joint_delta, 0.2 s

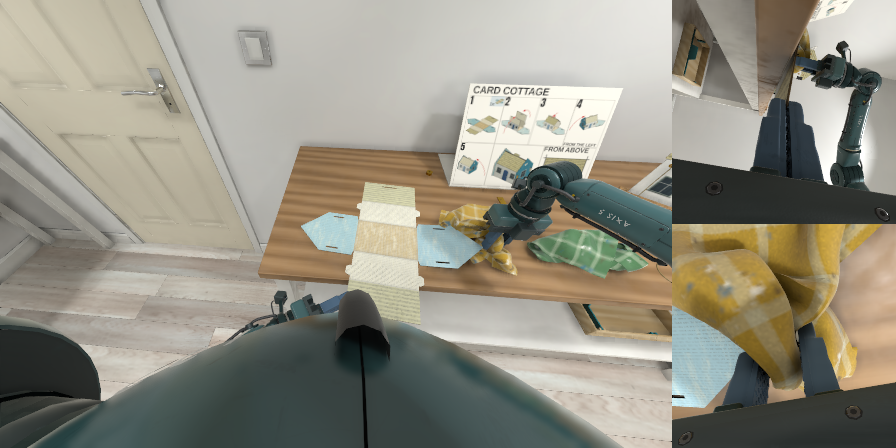R joints 60 58 -70 85 -104 81 25, 488 -364 34, 1 3 -100, 0 -100 -3, 22. L joints -7 33 -48 103 -11 18 -63, 330 0 2, 53 -85 -1, 1 0 100, 1. Torso joints 420. Base. Head 4 49. Camera 106 6 524, 65 5 -76, 8 -100 0

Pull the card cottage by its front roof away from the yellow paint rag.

R500501502493504499491499 L501499499500499499500499 B500500500
